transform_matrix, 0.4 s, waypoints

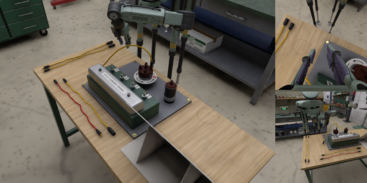R 516 -2 170, -38 -4 -92, -9 100 -1, 36. Base. Camera 1499 670 864, -64 -38 -67, -52 86 1
matrix: -0.920 -0.089 -0.383 0.516 -0.079 0.996 -0.040 -0.002 0.385 -0.007 -0.923 0.170; gripper: 0.036
base: 0.000 0.000 0.000

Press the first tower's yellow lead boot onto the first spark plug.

matrix: -0.895 0.337 -0.293 0.559 0.322 0.941 0.099 -0.031 0.310 -0.006 -0.951 0.174
base: 0.000 0.001 0.000
